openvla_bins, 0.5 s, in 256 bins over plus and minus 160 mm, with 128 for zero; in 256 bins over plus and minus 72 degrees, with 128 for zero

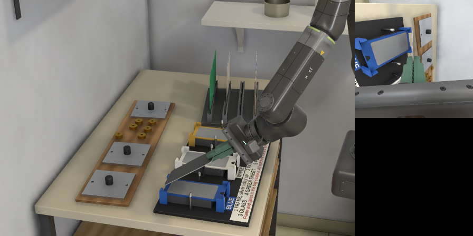R 91 97 1514, -76 43 48, -59 -78 -23, 1. Base. Camera 948, -2 -88 -47

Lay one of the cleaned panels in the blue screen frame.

128 128 129 128 128 128 0 128 128 128
